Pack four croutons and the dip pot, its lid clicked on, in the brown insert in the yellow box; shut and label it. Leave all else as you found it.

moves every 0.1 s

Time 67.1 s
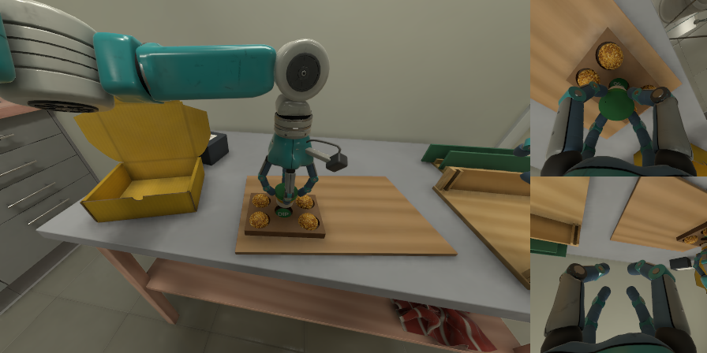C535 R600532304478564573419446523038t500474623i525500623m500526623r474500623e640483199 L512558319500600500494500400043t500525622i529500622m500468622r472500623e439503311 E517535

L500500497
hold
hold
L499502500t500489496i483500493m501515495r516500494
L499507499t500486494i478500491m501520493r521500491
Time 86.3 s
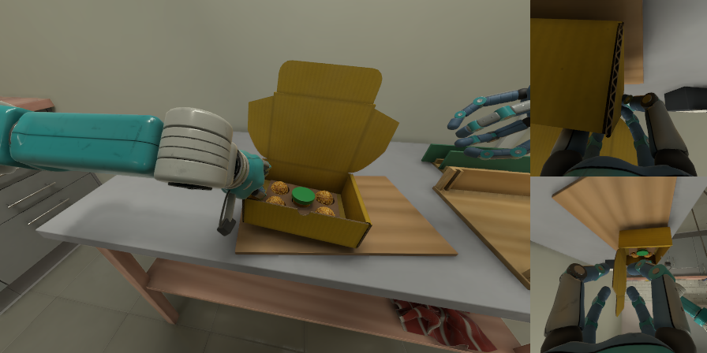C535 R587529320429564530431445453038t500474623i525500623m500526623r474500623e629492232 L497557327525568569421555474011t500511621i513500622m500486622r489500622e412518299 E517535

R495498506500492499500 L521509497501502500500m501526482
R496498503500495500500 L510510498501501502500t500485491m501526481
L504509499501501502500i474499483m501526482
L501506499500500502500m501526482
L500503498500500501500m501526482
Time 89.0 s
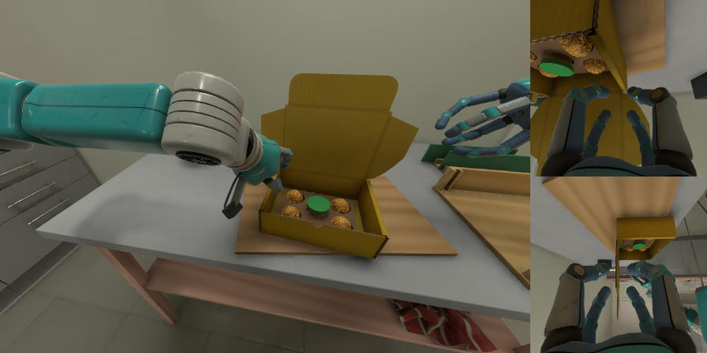C535 R584530322427564524435445448038t500474623i525500623m500526623r474500623e626493237 L504549327538568563415552495037t500525623i526500623m500475623r474500623e414513304 E517535

R497501500 L491480509500524499500
R497501500 L486483512500525499500
R497501500 L483486514500525499500
R497501500 L481488515500525499500
R498501500 L481489514500524499500
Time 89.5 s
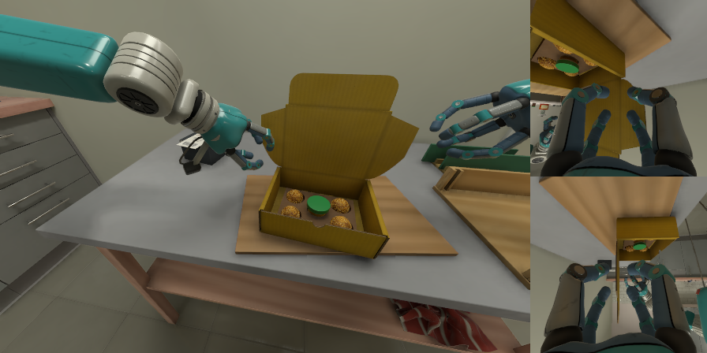C535 R583531323427564524435445448038t500474623i525500623m500526623r474500623e625493238 L496541334563567539422553534037t500525623i526500623m500475623r474500623e393492306 E517535

R498500499 L484489513500522499500
R499499499 L487490511500520499500e497451506
L488491509499518499500e505447508
Re500500499 L491492506499513499500e510457507
Re500500500 L494493507501508499500e510471505
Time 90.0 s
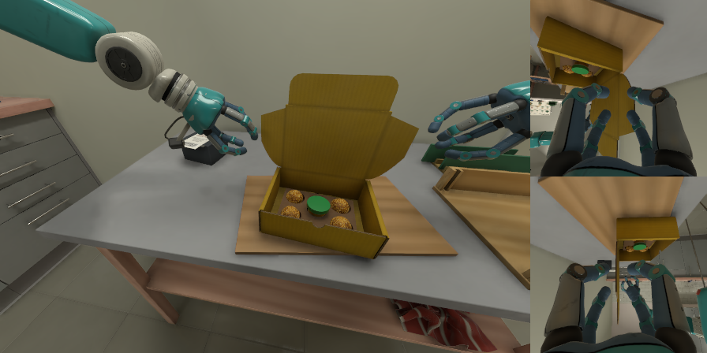C535 R582531323427564524435445448038t500474623i525500623m500526623r474500623e625494238 L490537340573566517438554556037t500525623i526500623m500475623r474500623e391466309 E517535

L494496507501506500500e501492500
Re500500500 L494495505500507500500e495506498
L495495503500508499500e492512496
L496495503500509499500e493517496
L496495508500514500500e497526498
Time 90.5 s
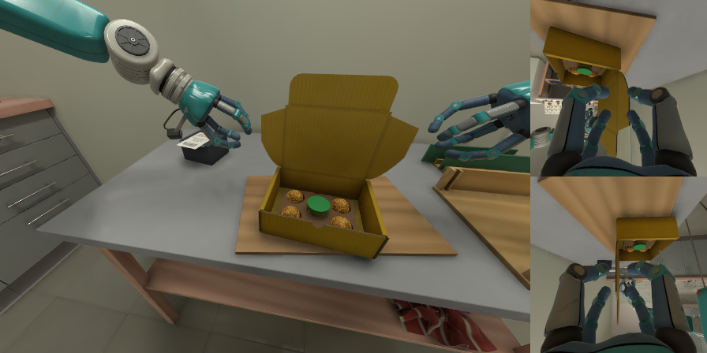C535 R582531323427564524435445448038t500474623i525500623m500526623r474500623e625494238 L487535343575566507447554565037t500525623i526500623m500475623r474500623e390468308 E517535

L497492517500520499500e505528502
L500490521500524498500
L504491521501524498500
L504493517501518499500
L502495511501512500500
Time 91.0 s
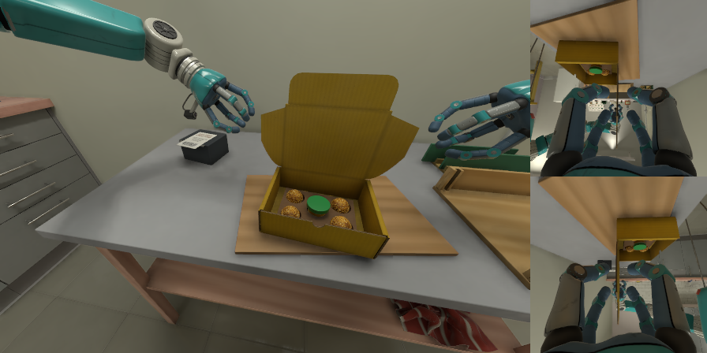C535 R582531323427564524435445448038t500474623i525500623m500526623r474500623e625494238 L488531353574564479476554580037t500525623i526500623m500475623r474500623e399480312 E517535

L501496505501506500500
R499499499 L500498501500502500500
hold
hold
R495502503500499500500 L504502496
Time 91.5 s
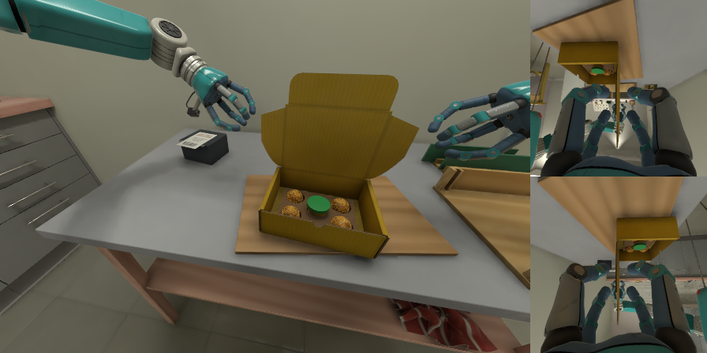C535 R582531323427564524435445448038t500474623i525500623m500526623r474500623e625494238 L488531354573564476479554581037t500525623i526500623m500475623r474500623e403481313 E517535

R490505507500498499500 L510505493
R484506509500498499500 L515507492501500501500
R480505508500499499500 L519506492501500502500e510499503
R479505506500499498500 L521505491e512498504
R480504505500500498500 L519504492501500501500
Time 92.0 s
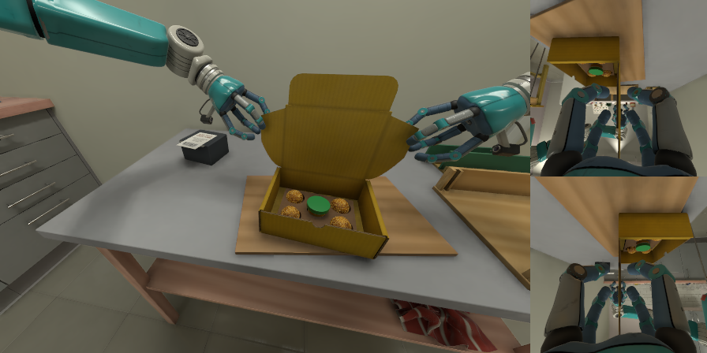C535 R573536328428566521435447446038t500474623i525500623m500526623r474500623e620495244 L498535350571566476478553582037t500525623i526500623m500475623r474500623e407481315 E517535

R484503504500500499500 L514503494
R489501503500500499500 L509500497500499501500
L505500498500500501500
R498498499
Re501497500
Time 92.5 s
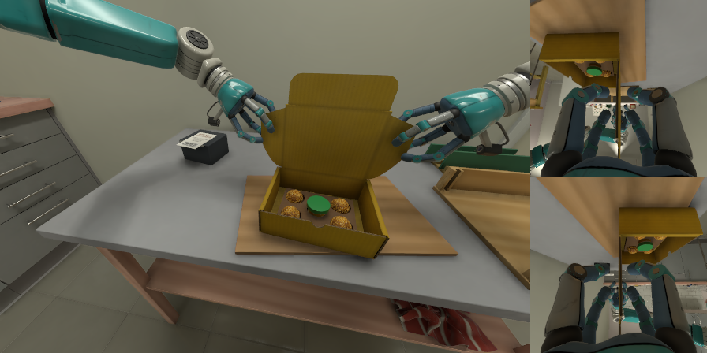C535 R569536329429567521434447446038t500474623i525500623m500526623r474500623e617496247 L501536349571567477477552582037t500525623i526500623m500475623r474500623e410482315 E517535

L499498499
hold
Rt500504500i497500500m500496500r504500500 Lt500495500i496500500m500505500r503500500
R500499499t500505500i496500500m500495500r505500500 Lt500494500i495500500r504500500
Rt500505500i496500500m500495500r505500500 Lt500494500m500506500r504500500
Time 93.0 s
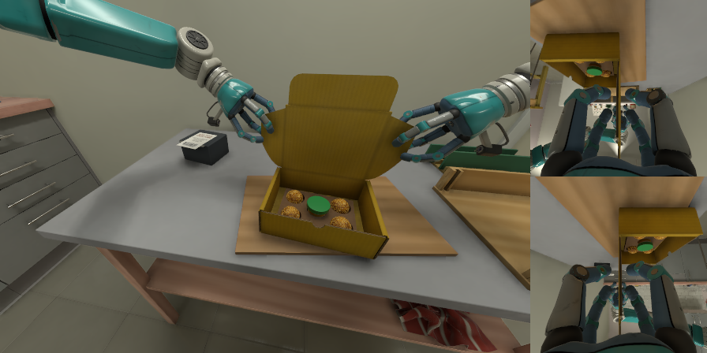C535 R569537329429567521434447446031t500478623i523500623m500522623r477500623e618496247 L501537349571567477477553582029t500521623i523500623m500478623r476500623e410482315 E517535

Rt500505500i496500500m500495500r505500500 Lt500494500i495500500m500506500r504500500
Rt500505500i496500500m500495500r505500500 Lt500494500i495500500m500506500r504500500
Rt500505500i496500500m500495500r505500500 Lt500494500i495500500m500506500r504500500
Rt500505500i495500500m500494500r506500500 Lt500494500i495500500m500506500r504500500
Rt500505500i495500500m500494500r506500500 Lt500494500i495500500m500506500r504500500
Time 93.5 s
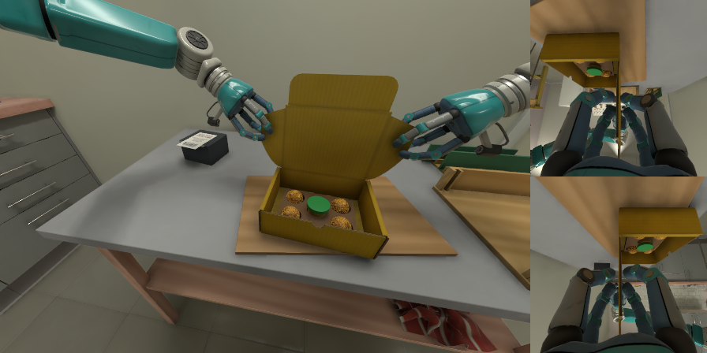C535 R569537329429567521434447446016t500485623i517500623m500515624r484500624e618496247 L501537349571567477477553582012t500512624i516500623m500486624r482500623e410482315 E517535

Rt500505500i495500500m500494500r506500500 Lt500494499i495500500m500506499r504500500
Rt500505500i495500500m500494500r506500500 Lt500494499i495500500m500506499r505500500
Rt500505500i495500500m500498499r506500499 Lt500499499i495500499r505500500
Rt500505500i495500500r506500499 Li494500499m500501499r505500500
Rt500502500i495500500r506500500 Li499500499r505500500
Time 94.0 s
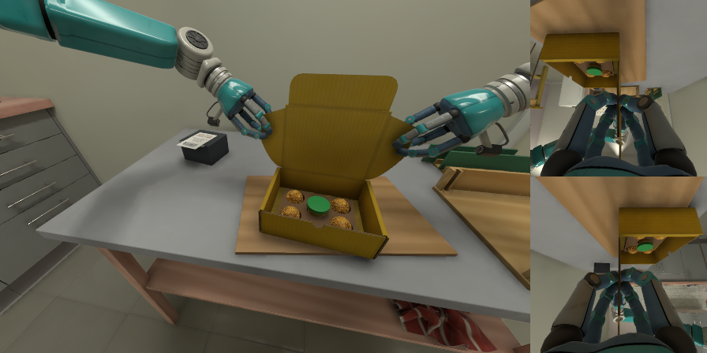C535 R569537329429567521434447446007t500492624i511500624m500512624r491500624e618496247 L501537349571567477477553582006t500509623i511500624m500490624r488500623e410482315 E517535

Rt500502498i496500498m500494498r504500498 Lt500499500r505500500
Rt500506496i491500495m500488495r509500494 Lr505500500
Rt500510494i486500491m500484492r514500490 Lt500498499i497500499m500503499r503500499
Rt500510494i486500491m500485491r515500490 Lt500494497i491500496m500509496r507500496
Rm500486492r514500491 Lt500491494i485500492m500514492r512500492
Lt500490494i485500491m500515491r514500491
Ri488500493 Li486500492
hold
Li487500493
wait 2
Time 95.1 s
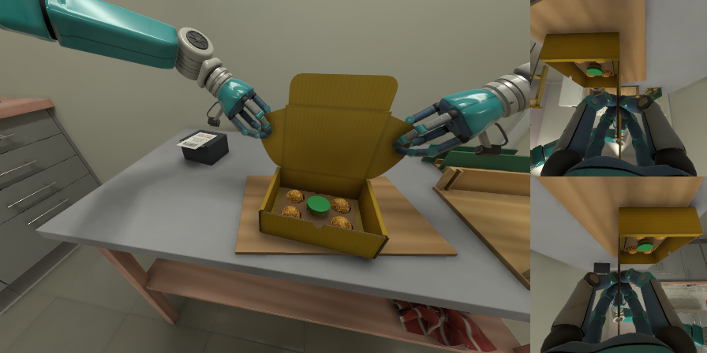C535 R569537329429567521434447446003t500493622i509500622m500509623r493500623e618496247 L501537349571567477477553582002t500507622i509500622m500491622r492500623e410482315 E517535

Le499511498
Le497519495
Le498523494
Le500524494
Le502524493
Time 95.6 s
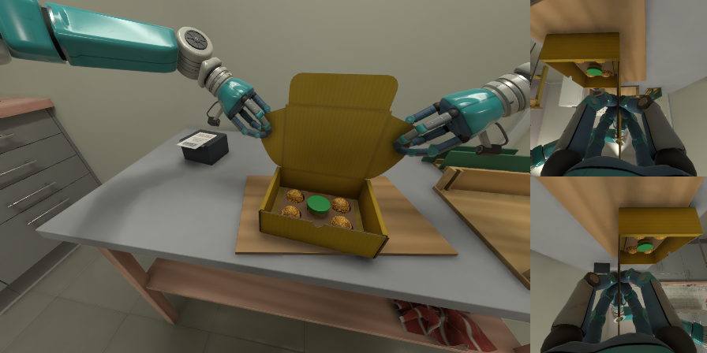C535 R569536329429567521434447446003t500493622i509500622m500509623r493500623e618496247 L501536349571567477477553582002t500507622i509500622m500491622r492500623e410491313 E517535

Le503524492
Le505524492
Le507524492
Le509524491
Le511523491
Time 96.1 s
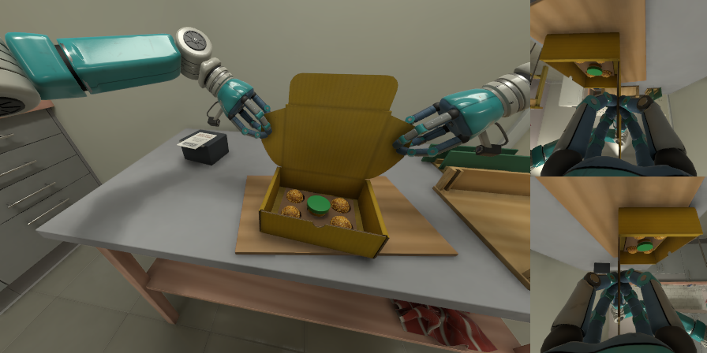C535 R569537329429567521434447446003t500493622i509500622m500509623r493500623e618496247 L501537349571567477477553582003t500507622i509500622m500491622r492500623e413504309 E517535

Le513522491
L500498499e515521490
Le517520490
R501498498500501500500 L499498498500499500500e515518490
R500498497500504500500 L499498497500496500500e505513492
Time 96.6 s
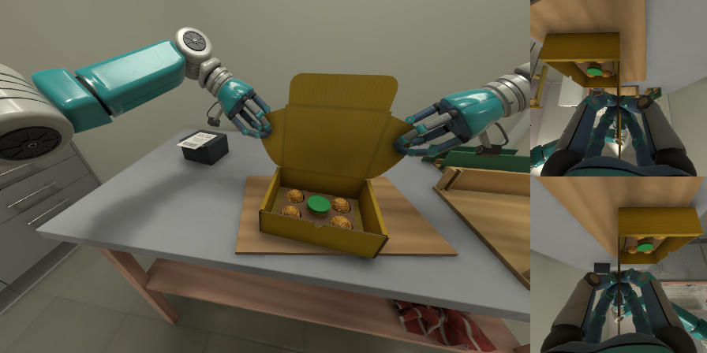C535 R569537329429567522434447446003t500493622i509500622m500509623r493500623e618496246 L501537349571567477476553582003t500507622i509500622m500491622r492500623e421516303 E517535

R499498496500509499500 L499498495501492501500e494511491
R497498493500515499500 L498498492501486501500
R496498490500520499500 L498498489501480501500m501513493
R495498489500523498500i488499493m499487493r514499491 L499498488501477501500
R493498489500524498500 L501499487500476501500
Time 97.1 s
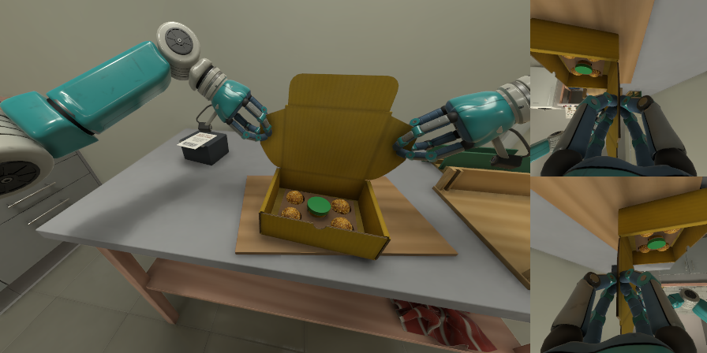C535 R567537326441569542420449469003t500492623i509500622m500509623r493500623e626494237 L501537345573568500452551572003t500508623i508500622m500491622r492500622e414524295 E517535

R492498489500525500500 L502499487500476501500
R490498490500525500500e505503490 L503499487500475501500
R489498491500525500500e498516494 L504500487500475500500
R488498493500525500500i489499493m499487493r514499491e492523498 L505500487501476500500e512519480
R488499494500525500500i489499493m499487493r514499491 L507500487501476500500
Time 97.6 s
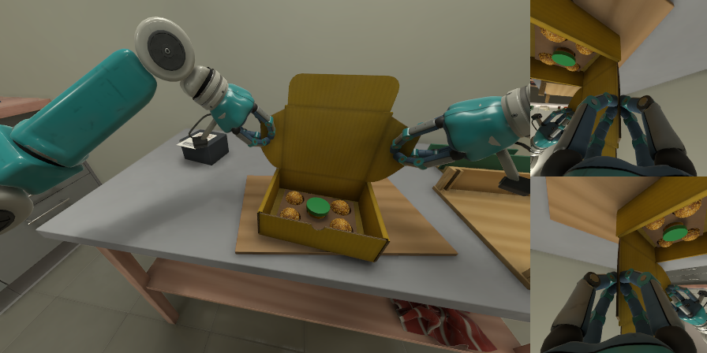C535 R564537322466569564413451508003t500492623i509500622m500509623r493500623e627496233 L501537340564569534425550543003t500508623i508500622m500492622r492500622e414533285 E517535

R488499495501525501500i489499493m499488493r514499491 L508500488500475500500
R487499496501526501500i488499493m499488493r514499491 L509501488500475500500
R487499496501526501500i488498493m499488493r514498491 L509501489500475499500
R487499497501525501500i489498493m499488493r514498491 L510502490500476499500
R487500498501525501500i489498493m498488493r515498491 L510502490501476499500
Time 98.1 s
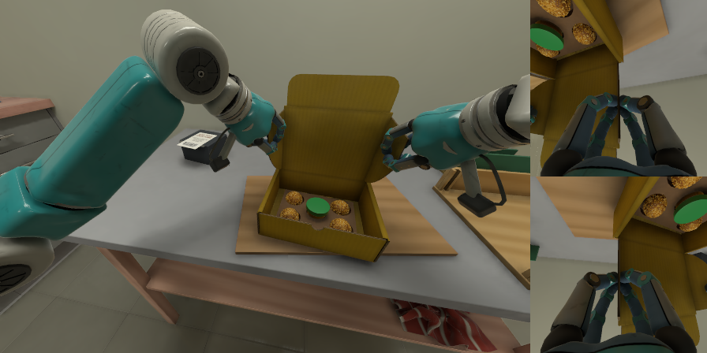C535 R559537320499567574427449545003t500492623i509500622m500509622r493500622e616511237 L504537335543567560414551504002t500508623i508500622m500492622r492500622e427540276 E517535

R486500498501526501500i489498493m498488493r515498491 L511502490501476499500
R487501498502525502500i488498494m498488494r515498491 L511502491500476498500
R487502498503523502500i488498494m498488494r515498491 L511503492501477497500
R488505495505520502500i488498494m498488494r515498491 L510505490503479497500i489501493m501512493r513501492
R488511489510514500500t500510494i488498493m498488493r515498491 L506511486507484495500
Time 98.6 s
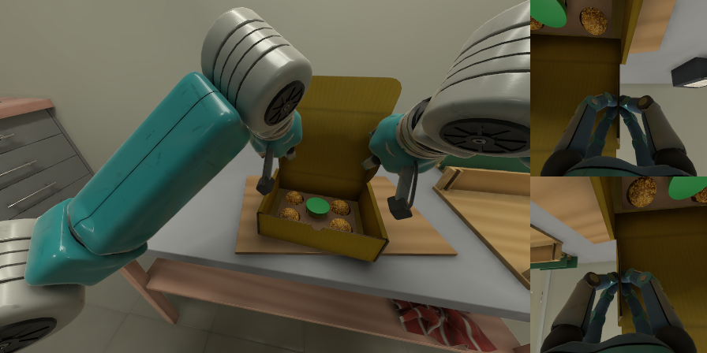C535 R553539319529562573454443568003t500493622i509500623m500509623r492500623e598522245 L508538331516563576424557469002t500508623i508500622m500492622r492500622e443543267 E517535

R490516483513506498500i488498493m498488493r515498491e493515488 L501516482511493495500
R494521480514496495500i488498492m498488493r515498490e508511481 L495522481514502497500
R499523483512489491500i488498493m498488494r515498491 L492524485516510499500
R502520487508486489500i488498493m498489494r515498491 L491522490513515504500
R504516492504486488500i488498493m498489494r515498491 L492518495510516508500
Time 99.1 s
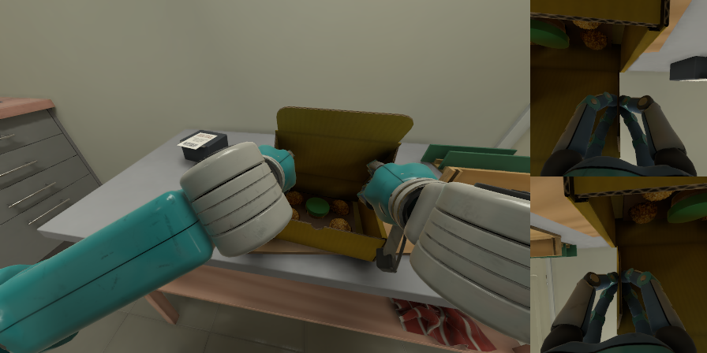C535 R552547311528539588443434548002t500493622i509500623m500508622r492500622e603526236 L505546324524540589426567490002t500508622i509500622m500492622r492500622e426548258 E517535

R504510497500490491500i488498493m498489494r515498491 L495512499506512507500i488501493m501512493r512501493
R502507499499494495500i488498493m498489494r515498491 L497509500503507506500t500490494i488501494m501512494r512501493
R501504501i488498492m498489494r515498491 Li488501494m501511494r512501493
Ri488498492m498489494r515498491 Li488501493m501511494r512501493
R500502502498500499500i488498492m498490494r515498491 Li488501493m501512494r512501493
Ri488498493m498490495r515498491 Li488501493m501511494r512501493
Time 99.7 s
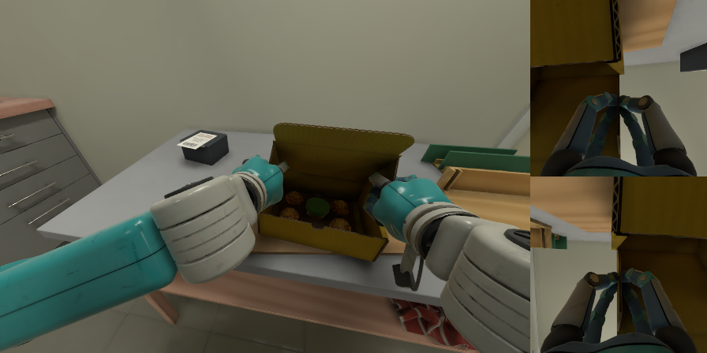C535 R553549309522535591432438540002t500493622i509500622m500508622r492500622e607524233 L503548323531535589421562503002t500508622i509500622m500492622r492500622e418547259 E517535

R500499500500500500500i488498493m498490495r515498491 Li488501493m501511494r512501493
Ri488498493m498490495r515498491 Li488501493m501511494r512501493
Ri488498493m498490495r515498491 Li488501493m501511494r512501493
Ri488497493m498490495r515498491 Li488502493m501511494r512501494
R500499500500500500500i488497493m498490495r515498491 Li488502493m501511494r512502494
Ri488497493m498490495r515497491 Li488502493m501511494r512502494
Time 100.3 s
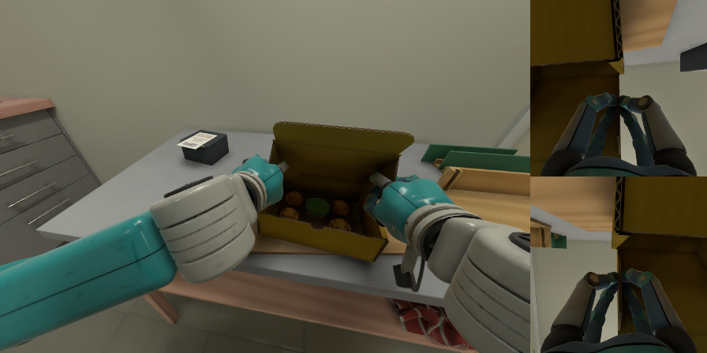C535 R553548309521533592433437539002t500493622i509500622m500509622r493500622e607524233 L503548323531535589421562503002t500507622i509500622m500492622r492500622e418547259 E517535

Ri488497493m498490495r515497491 Li488502493m501511494r512502493
Ri488497493m498490495r515497491 Li488502493m501511494r512502493
Rt500509495i489498494m498491496r513498493 Li488502493m501511494r512502494
Rt500504498i495499498m499496498r505499497 Li488502493m501511494r512502494
Rt500499500i501500500m500501500r499500500 Li487502493m501511494r512502494
Rt500498500i502500500m500502500r498500500 Li487502492m501511494r512502493
Rt500497500i503500500m500503500r497500500 Li487502492m501511494r512502493
Rt500496500i504500500m500504500r496500500 Li487502492m501511494r512502493
Rt500490500i510500500m500510500r489500500 Li487502493m501511495r512502494
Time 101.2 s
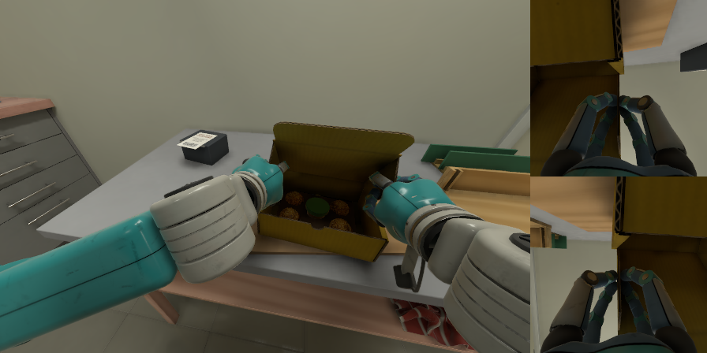C535 R553549309522534592433437539009t500489623i513500623m500512623r489500622e607524233 L504548323531535589421562503002t500507622i509500622m500492622r492500622e418547259 E517535

Rt500489499i507500500r488500500 Li487502493m501511495r512502494
Rt500493500r491500501 Li487502493m501511495r511502494
Rt500498500m500503501r497500501 Li487502492m501511494r512502494
Li487502492m501511494r512502494
R500500500499500499500i501500500 Li487502492m501511494r511502494
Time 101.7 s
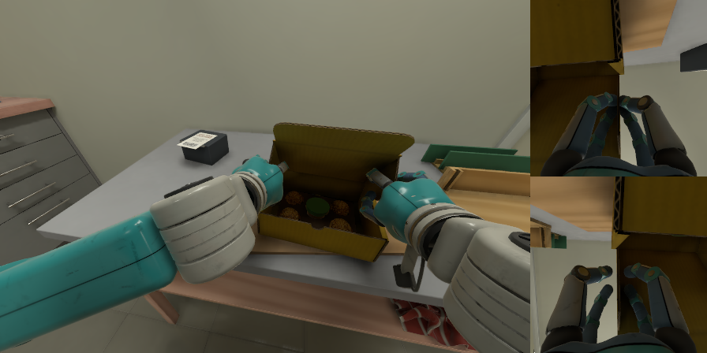C535 R553549309522534592432437539027t500480623i519500623m500520623r479500623e607524233 L504548323531535588421562503002t500508622i508500623m500492622r492500622e418547259 E517535

R500501499497500499500 Li487502492m501511494r511502494
R499500493498499499500 Li487502492m501511494r511502494
R497498484499498500500 Li487502492m501510494r511502494
R496498474500496500500 Li487502492m501510494r511502494
R496499469500494500500e510500485 Li487502492m501510495r511502494
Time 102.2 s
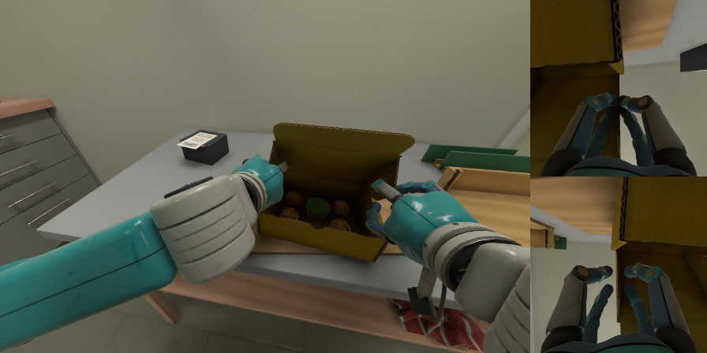C535 R551549300518536592430439537027t500480623i520500623m500520623r480500623e609525230 L504548323531535588421562503002t500508622i508500622m500492622r492500622e418547259 E517535

R505498470500491500500e522491482 Li487502492m501510495r511502494
R518497474500488500500e536478475 Li487502492m501510495r511502494
R533495478501484500500e549459467 Li487502492m501511495r511502494
R544494483501481500500e554441460 Li487502491m501510494r511502494
R546493491497481501500e547431462 Li487502491m501510494r511502494
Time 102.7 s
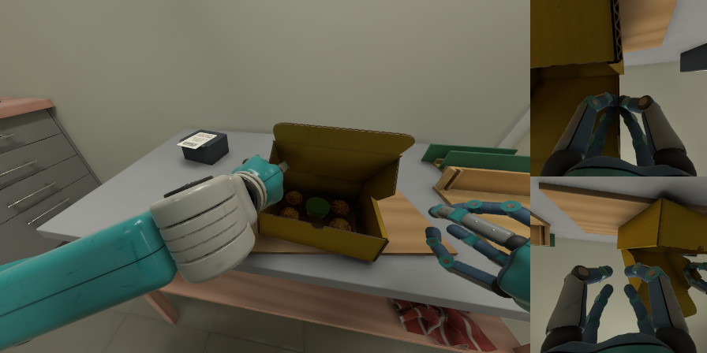C535 R565547288492536593423439517027t500480623i520500623m500520623r480500623e630507214 L503548323531535588421562503002t500508622i508500622m500492622r492500622e418547259 E517535

R543491500494482503500e533432469 Lt500489493i487502492m501510495r511502494
R537490512490483504500e520438484 Li487502492m501510495r511502494
R531490522486485505500 Li487502492m501510495r511502494
R522489523487489505500 Li487502492m501510495r511502494
R512492516491493504500 Li487502492m501510495r511502494
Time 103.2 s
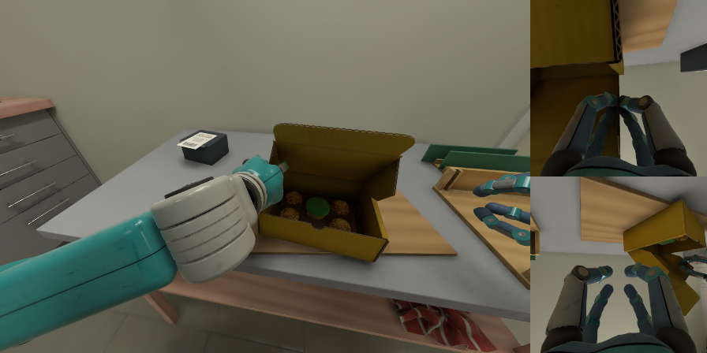C535 R582542295465551579425434510027t500480623i520500623m500520623r480500623e640477207 L504548323531535588421562503002t500507622i509500622m500492622r492500622e418547259 E517535

R505496508495496502500 Li487502492m501510495r511502494
R502498502 Li487502492m501510495r510502494
Li487502492m501510495r510502494
Li487502492m501510495r510502494
R500499501t500497500i503500500m500503500r497500500 Li487502492m501510495r510502495
R500498505498498501500t500489500i512500500m500511500r489500500 Li487502492m501510495r510502495
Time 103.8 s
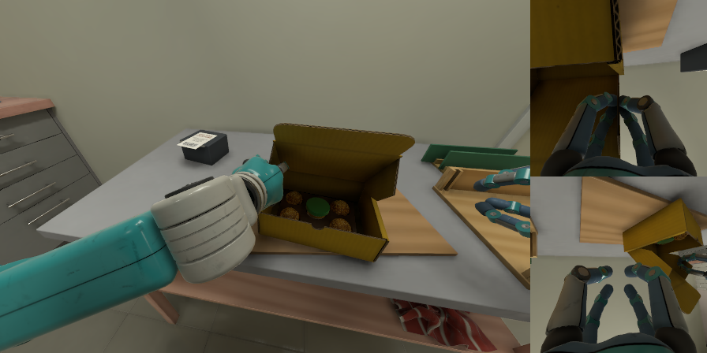C535 R583541296463553577426434510028t500479623i521500623m500521623r479500623e640474209 L504548323531535588421562503002t500507622i509500622m500492622r492500622e418547259 E517535

R500496511495496502500t500481500i519500500m500519500r481500500 Li487502492m501510495r510503495
R501494520491493503500t500476500i525500500m500525500r475500500 Li486502492m501510495r510503495
R501491528487490504500t500474500i527500500m500528500r472500500 Li487502492m501510495r510503495
R502488534485488505500t500474500i528500500m500529499r471500500 Li487502492m501510495r510503495
R504486540482487507500t500479500i521500499m500521499r479500499 Li486502492m501510495r510503495
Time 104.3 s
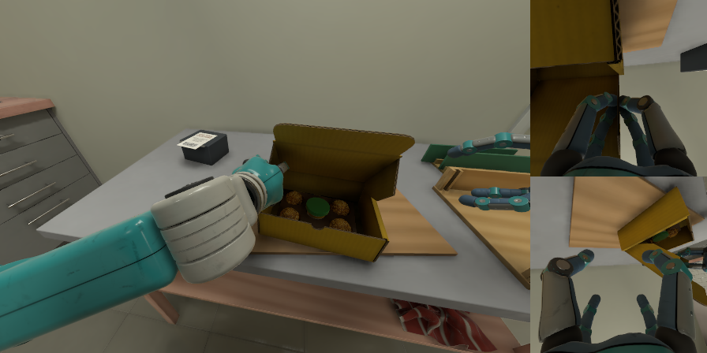C535 R583538308448562559430430512096t500445624i554500624m500554624r446500624e635459227 L504548323531535588421562503002t500507622i509500622m500492622r492500622e418547259 E517535

R504485542481486507500t500489500i513500499r488500499 Li486502492m501510495r510503495
R502485540483487506500 Li486503492m501510495r510503495
R498487536485488505500m500502500 Li487503492m501510495r510503495
R486489531488491504500 Li486503492m501510495r510503495
R472491526491494503500 Li486503491m501510495r510503495
